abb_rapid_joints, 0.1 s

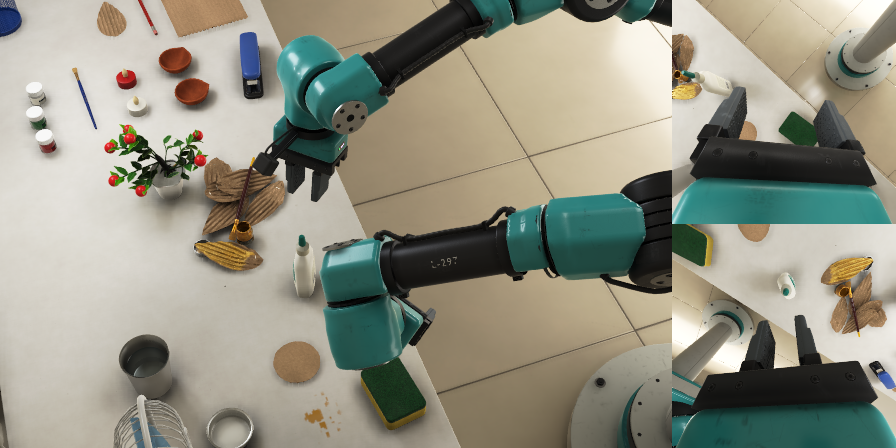R joints -18 59 55 -11 64 -38, 805 -40 232, 10 19 -98, 87 -49 -1, 28. L joints -2 53 67 24 79 42, 693 146 191, -29 -67 -69, -76 60 -26, 84. Camera 793 889 1331, -2 -61 -79, -100 6 -3
T_ROB_R: MoveAbsJ [-18.2,59.4,54.7,-11.4,63.8,-38.3], vmax, fine, tool0;
T_ROB_R: g_MoveTo 27.6;
T_ROB_L: MoveAbsJ [-2.1,52.8,66.6,24.2,79.3,42.4], vmax, fine, tool0;
T_ROB_L: g_MoveTo 84.0;

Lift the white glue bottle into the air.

T_ROB_R: MoveAbsJ [-18.5,63.1,47.6,-10.2,66.6,-43.2], vmax, fine, tool0;
T_ROB_L: MoveAbsJ [-1.0,58.0,59.5,30.9,81.5,47.5], vmax, fine, tool0;
